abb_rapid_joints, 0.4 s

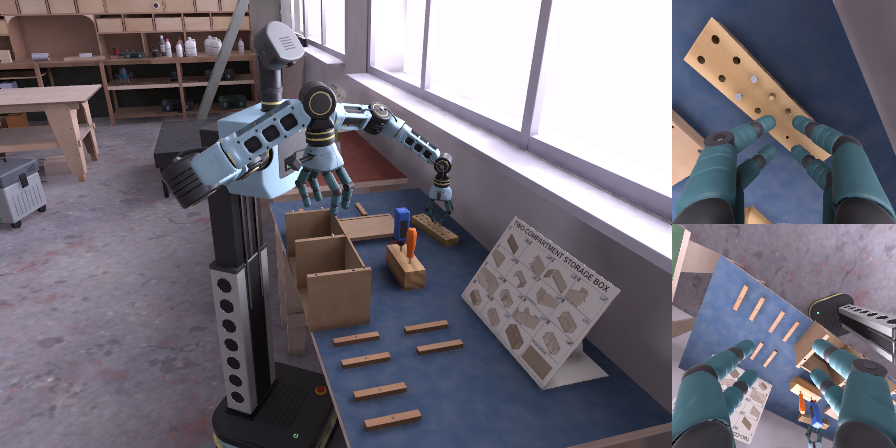R joints 128 82 -93 112 -72 115 54, 376 -374 1320, 5 3 -100, -94 34 -4, 60, tips 19 -38 131, 19 38 131, -19 38 131, -19 -39 131. L joints 80 58 -117 59 -75 57 -2, 498 492 929, 0 0 -100, 100 1 0, 16, tips 19 16 131, 19 -16 131, -19 -16 131, -19 16 131. Torso joints 859. Base. Camera 748 -1282 1735, -32 84 -43, 93 36 -1
T_ROB_R: MoveAbsJ [127.6,81.9,-93.3,111.6,-71.5,115.4,54.2], vmax, fine, tool0;
T_ROB_R: g_MoveTo 59.6;
T_ROB_R: Set_thumb [18.7,-38.1,131.0];
T_ROB_R: Set_index [18.6,37.7,131.3];
T_ROB_R: Set_middle [-18.6,38.1,130.9];
T_ROB_R: Set_ring [-18.6,-38.6,130.8];
T_ROB_L: MoveAbsJ [80.3,58.3,-116.5,58.7,-74.7,57.4,-2.3], vmax, fine, tool0;
T_ROB_L: g_MoveTo 16.4;
T_ROB_L: Set_thumb [18.6,16.1,131.1];
T_ROB_L: Set_index [18.6,-16.4,131.2];
T_ROB_L: Set_middle [-18.6,-15.7,131.0];
T_ROB_L: Set_ring [-18.6,15.7,131.2];
Set_torso [859.2];
Set_base [0.0,0.0,0.0];

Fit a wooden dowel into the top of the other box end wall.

T_ROB_R: MoveAbsJ [127.4,81.7,-93.4,111.2,-71.7,115.2,53.9], vmax, fine, tool0;
T_ROB_R: g_MoveTo 59.4;
T_ROB_R: Set_thumb [18.6,-38.0,131.0];
T_ROB_R: Set_index [18.6,38.3,130.5];
T_ROB_R: Set_middle [-18.6,38.2,130.7];
T_ROB_R: Set_ring [-18.6,-38.8,130.9];
T_ROB_L: MoveAbsJ [80.1,58.0,-116.5,58.3,-74.5,57.5,-2.4], vmax, fine, tool0;
T_ROB_L: g_MoveTo 16.8;
T_ROB_L: Set_thumb [18.6,15.7,131.0];
T_ROB_L: Set_index [18.6,-16.8,131.6];
T_ROB_L: Set_middle [-18.6,-15.6,131.1];
T_ROB_L: Set_ring [-18.6,16.1,131.5];
Set_base [6.7,-4.0,-0.4];
